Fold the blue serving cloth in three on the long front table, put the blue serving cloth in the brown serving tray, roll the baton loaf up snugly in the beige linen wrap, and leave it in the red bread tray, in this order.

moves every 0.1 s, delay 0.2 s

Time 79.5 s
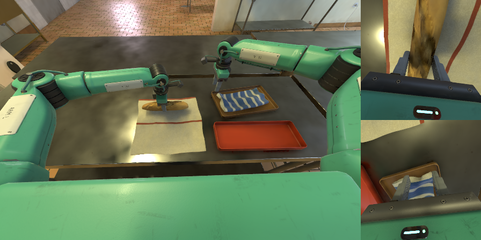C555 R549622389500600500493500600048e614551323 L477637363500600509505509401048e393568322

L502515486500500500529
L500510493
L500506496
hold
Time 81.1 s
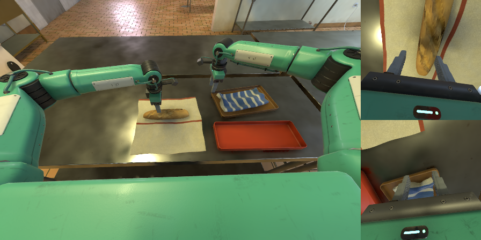C555 R543624390500600500493500600048e611552325 L469630362500600506505507400062e386565319

R460520502500501500500 L460504533498500500494
R467522501 L463504531498500500500
R475523501 L468508527
R482521501 L473513523499500500500
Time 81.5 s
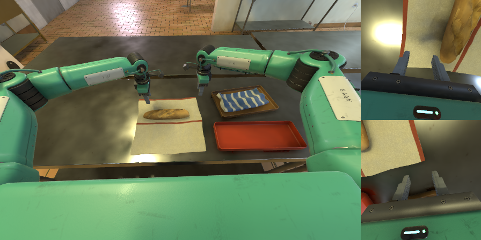C555 R528631391500600500494500600048e598556331 L455631375500600503505503400048e381564316

R488518500 L480516517
R493512499 L486518511
R496508499 L491517507501499500497
L495513504
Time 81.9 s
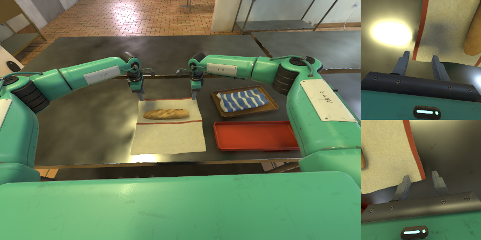C555 R520641392500600500494500600048e590562334 L443637385500600500505500400048e381567315

R500500499 L497508502
hold
hold
hold
